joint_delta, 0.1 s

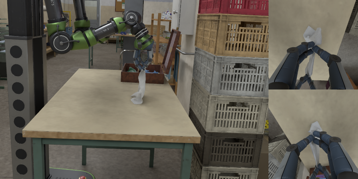R joints -22 3 112 -17 -79 -156, 509 -83 1043, 0 0 -100, -100 7 0, 0, tips 0 -7 147, 12 8 147, -12 5 147. L joints -24 4 111 -19 -80 -154, 509 66 1043, 0 1 -100, 100 8 0, 0, tips 0 7 146, 12 -5 147, -12 -5 147. Torso joints 784. Base. Camera 593 -1505 1286, -8 97 -25, 99 9 5

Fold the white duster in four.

R514525430504549501500t500518491i500486494m500488495 L516524431506550501501t500485492i500512495m500512494 B500500500
